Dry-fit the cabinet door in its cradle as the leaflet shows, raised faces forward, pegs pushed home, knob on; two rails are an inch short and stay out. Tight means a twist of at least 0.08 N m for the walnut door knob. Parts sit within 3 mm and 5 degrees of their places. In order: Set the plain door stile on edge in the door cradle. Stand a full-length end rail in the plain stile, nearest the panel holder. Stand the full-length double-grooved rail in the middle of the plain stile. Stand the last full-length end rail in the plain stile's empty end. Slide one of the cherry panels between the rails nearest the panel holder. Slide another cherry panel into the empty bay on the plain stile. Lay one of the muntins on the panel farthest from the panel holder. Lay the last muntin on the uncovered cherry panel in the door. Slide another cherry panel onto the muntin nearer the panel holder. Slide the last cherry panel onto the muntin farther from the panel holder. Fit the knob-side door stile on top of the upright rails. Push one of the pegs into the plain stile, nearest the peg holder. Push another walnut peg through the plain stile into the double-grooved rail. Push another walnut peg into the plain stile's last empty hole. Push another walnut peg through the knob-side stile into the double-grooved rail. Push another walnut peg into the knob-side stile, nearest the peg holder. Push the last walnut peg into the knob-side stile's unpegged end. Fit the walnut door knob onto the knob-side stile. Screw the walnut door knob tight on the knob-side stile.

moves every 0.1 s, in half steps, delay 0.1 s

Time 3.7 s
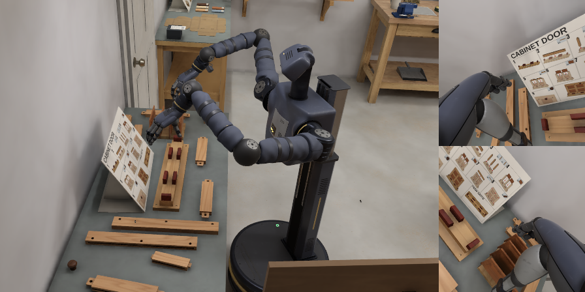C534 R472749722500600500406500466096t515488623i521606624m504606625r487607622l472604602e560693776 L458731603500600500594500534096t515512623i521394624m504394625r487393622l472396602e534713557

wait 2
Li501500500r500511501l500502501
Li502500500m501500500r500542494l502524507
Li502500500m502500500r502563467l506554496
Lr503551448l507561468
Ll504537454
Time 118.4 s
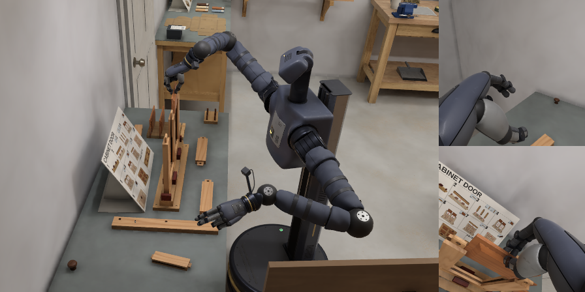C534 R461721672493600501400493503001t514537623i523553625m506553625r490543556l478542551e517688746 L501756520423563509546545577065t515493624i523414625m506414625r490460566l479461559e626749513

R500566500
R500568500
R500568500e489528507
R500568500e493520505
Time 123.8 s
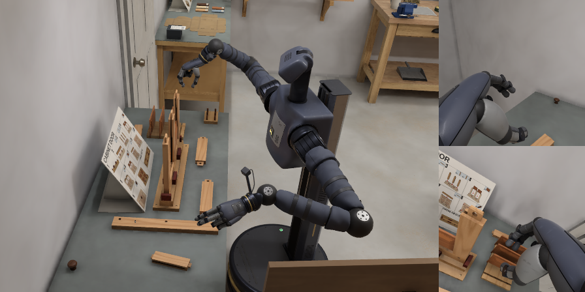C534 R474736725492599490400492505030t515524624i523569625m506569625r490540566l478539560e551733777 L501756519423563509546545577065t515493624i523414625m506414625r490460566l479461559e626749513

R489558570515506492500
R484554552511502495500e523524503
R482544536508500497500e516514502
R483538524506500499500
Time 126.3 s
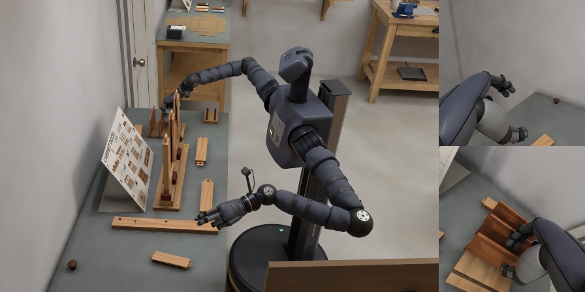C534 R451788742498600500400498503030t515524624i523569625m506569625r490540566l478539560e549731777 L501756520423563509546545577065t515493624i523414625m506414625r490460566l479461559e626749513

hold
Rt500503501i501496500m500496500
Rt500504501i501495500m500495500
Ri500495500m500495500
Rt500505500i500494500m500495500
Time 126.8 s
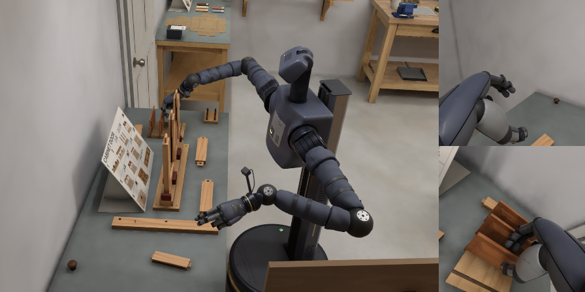C534 R451788742498600500400498503022t515527625i524564625m506565625r490540566l478539560e549731777 L501756520423563509546545577065t515493624i523414625m506414625r490460566l479461559e626749513

Rt500506500i500495500m500495500
Ri500494500m500495500
Rt500506500i500494500m500495500
Rt500506500i500494500m500495500
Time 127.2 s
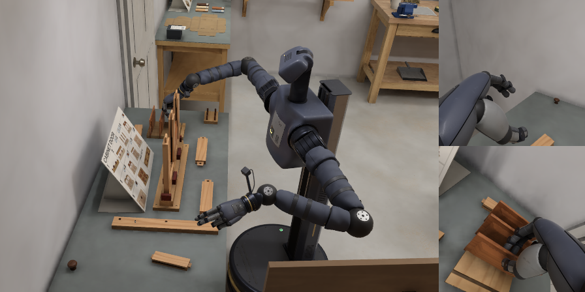C534 R451788742498600500400498503010t515533625i524558626m506559625r490540566l478539560e549731777 L501756520423563509546545577065t515493624i523414625m506414625r490460566l479461559e626749513

Rt500506500i500494500m500495500
Rt500506500i500494500m500495500
Rt500502499i499497499m500497500
Rt501510496i498494497m500497498r500500499l501500499
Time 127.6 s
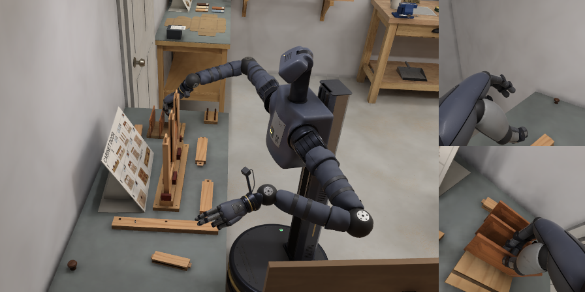C534 R451788742498600500400498503003t515536626i525554627m506554626r490540566l478539560e549731777 L501756519423563509546545577065t515493624i523414625m506414625r490460566l479461559e626749513

Rt502519493i497491496m499493496r500500497l501500497
Rt502524490i497488495m499491494
Rr500500497l501500497
Rm499490495r500500497l501501497
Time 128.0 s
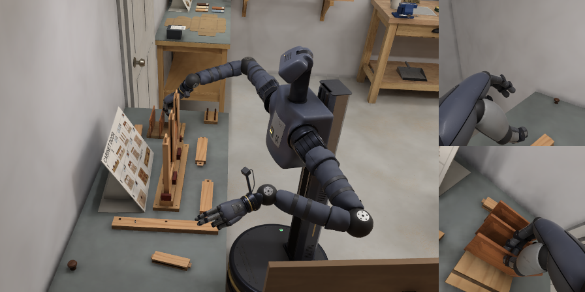C534 R451788742498600500400498503001t515538624i524554626m506554625r490540563l479539557e549731777 L501756519423563509546545577065t515493624i523414625m506414625r490460566l479461559e626749513

hold
Ri497487495r500500497l500500498
Rr500501497l500500498
R500494500
R502472500
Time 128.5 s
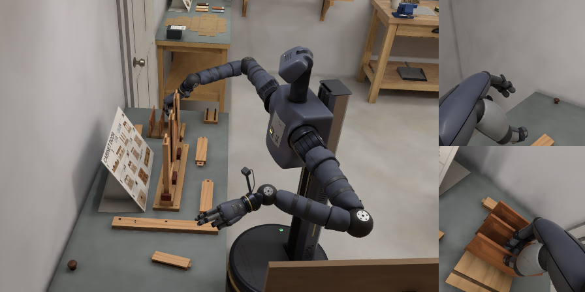C534 R451788742498600500400498503001t515538624i525554626m505554625r490540559l479540553e549731777 L501756520423563509546545577065t515493624i523414625m506414625r490460566l479461559e626749513

R502450500501498504500r500501498l500501498
R510448501505494511500
R518454502512490519500e535542504
R527456503518486530500t503522491r500501499l500501499e557560503
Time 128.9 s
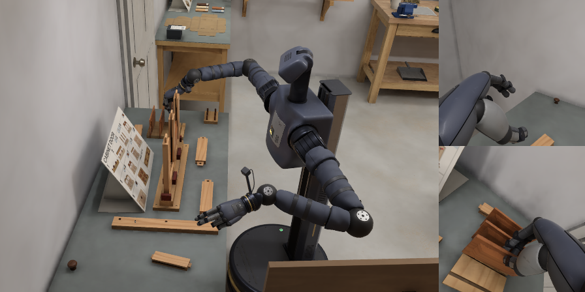C534 R453778742492600503400492500000t515538624i525553626m505554625r490541557l478541551e554738777 L501756519423563509546545577065t515493624i523414625m506414625r490460566l479461559e626749513

R535454504523484539500
R539450505526482543500
R539448505528480545500r499501499
R539448505528480547500
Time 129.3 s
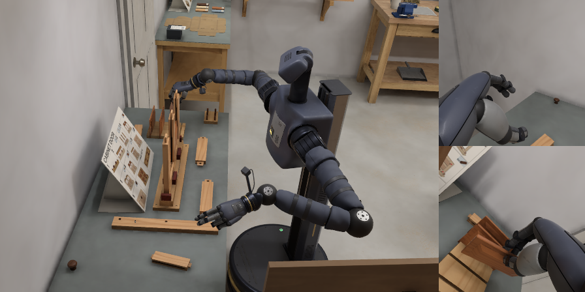C534 R459767744462591517408464484000t515538624i525553626m505554625r490542556l478541551e571755775 L501755520423563509546545577065t515493624i523414625m506414625r490460566l479461559e626749513

R537448505528480547500
R532448500528482547500
R526446495528482547500
R517444490530482547500
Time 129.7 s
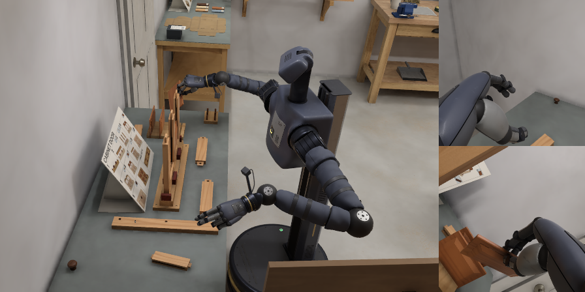C534 R465755744430566526430440461000t515538624i525553626m505554625r490543556l478542551e587767768 L501755520423563509546545577065t515493624i523414625m506414625r490460566l479461559e626749513

R510442485532484546500
R503440477534484546500
R495438472534486546500
R488436467534486544500
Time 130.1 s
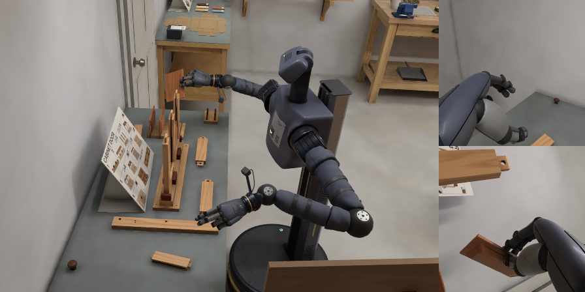C534 R466740740409530528459433438000t515538624i525553626m505554626r490543556l478542551e590771766 L501755520423563509546545577065t515493624i523414625m506414625r490460566l479461559e626749513

R483434464534488544500
R481434464534488546500
R481432462534488546500
R479432458534488546500
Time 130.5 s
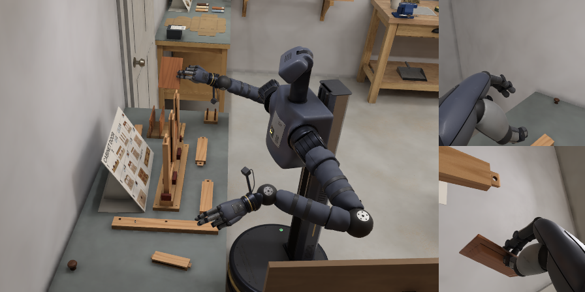C534 R463724732403490522488443419000t515538624i525553626m505554626r490543556l478542551e580773766 L501756520423563509546545577065t515493624i523414625m506414625r490460566l479461559e626749513

R476434455536490546500
R473434449536492546500t504522491i495487494m500489494
R473432445534492546500
R470432441534494546500
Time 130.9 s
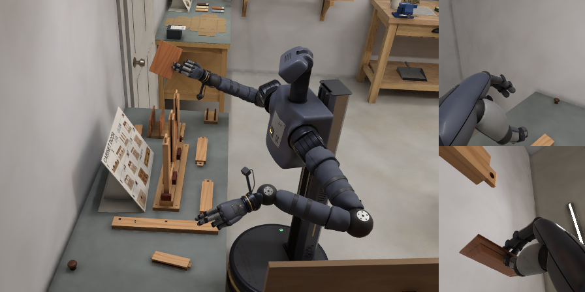C534 R458707721412452508510466407000t515538624i524553626m506554625r490543556l478542551e562772767 L501755520423563509546545577065t515493624i523414625m506414625r490460566l479461559e626749513

R470432437534494546500
R470434435534494544500i498488494m499490494
R470438437531496540500
R472442439531496538500
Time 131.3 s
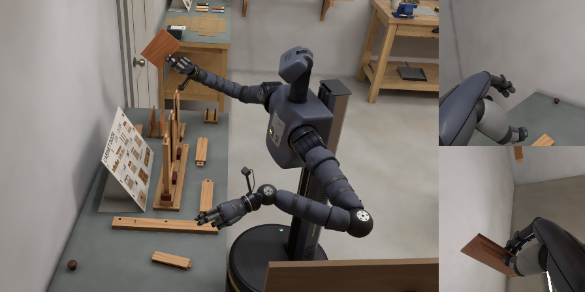C534 R452692706434426489521496402000t515538624i523553625m507554625r490543556l478542551e541763766 L501756520423563509546545577065t515493624i523414625m506414625r490460566l479461559e626749513

R474442439531496540500
R478446436529496541500e412470461
R483450430532496542500e413474451
R488462439529496535500
